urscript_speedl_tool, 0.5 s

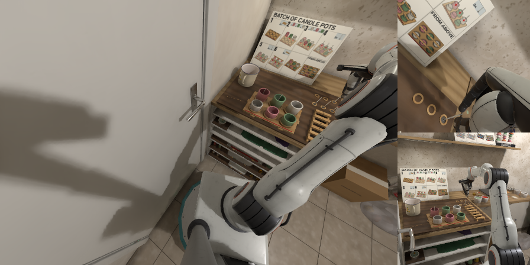R 778 495 544, 26 96 -8, 56 -9 82, 3, tips 21 49 177, 22 84 179, 9 62 105, -14 57 94, -30 55 84. Camera 578, 0 86 51, 100 0 0

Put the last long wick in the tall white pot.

speedl(in_tool([-0.001, 0.000, -0.003, 0.00, 0.00, 0.00]), a=5)
rq_move(255)
set_thumb([0.000, 0.019, 0.000])
set_index([0.002, -0.023, 0.000])
set_middle([0.000, 0.000, 0.000])
set_ring([0.000, 0.000, 0.000])
set_little([0.000, 0.000, 0.000])
